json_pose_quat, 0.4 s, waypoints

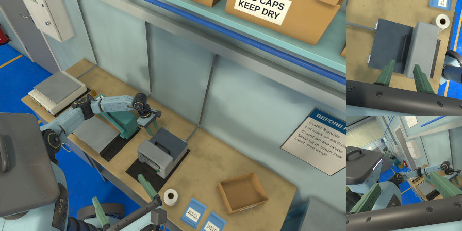R 343 -60 1520, -45 88 -13, 88 42 -21, 110. L 456 427 1013, 27 -28 -92, -71 -71 1, 42. Camera 427 -250 2078, 12 58 -81, 99 -15 3
{"right": {"position": [0.343, -0.060, 1.520], "rotation": [0.597, -0.457, -0.595, -0.284], "gripper": 0.110}, "left": {"position": [0.456, 0.427, 1.013], "rotation": [0.080, 0.907, -0.373, 0.180], "gripper": 0.042}}

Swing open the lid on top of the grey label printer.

{"left": {"position": [0.501, 0.385, 0.880], "gripper": 0.021}}
